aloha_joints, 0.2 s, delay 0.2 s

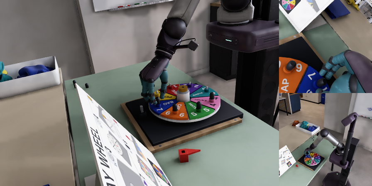R joints -45 44 -30 115 133 20 -120, 513 179 82, 0 0 -100, 94 34 0, 26, tips 15 26 124, 24 67 126, 7 68 125, -10 41 64, -22 40 58. Torso joints 720. Base. Camera 758 813 448, -25 -86 -45, -93 34 -12
[-0.789, 0.767, -0.527, 2.015, 2.317, 0.346, -2.091, 0.27, 0.015, 0.026, 0.124, 0.024, 0.067, 0.126, 0.007, 0.068, 0.125, -0.010, 0.041, 0.064, -0.022, 0.040, 0.058, 0.720, 0.000, 0.000, 0.000]

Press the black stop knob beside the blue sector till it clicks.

[-0.678, 0.707, -0.414, 1.944, 2.136, 0.239, -1.978, 0.27, 0.015, 0.026, 0.124, 0.024, 0.067, 0.126, 0.007, 0.068, 0.125, -0.010, 0.040, 0.066, -0.021, 0.040, 0.059, 0.720, 0.000, 0.000, 0.000]
